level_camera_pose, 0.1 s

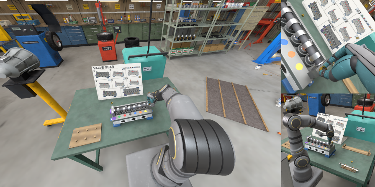R 67 512 428, -1 100 0, -51 0 86, 2, tips 13 30 105, 13 50 105, 6 38 52. Base. Camera 652, 0 70 72, 100 0 0
R517628357499600500449500586002t500500500i500500500m500500500 B500500500

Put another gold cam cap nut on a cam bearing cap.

R517628357499600500493500600000t501514495i502486495
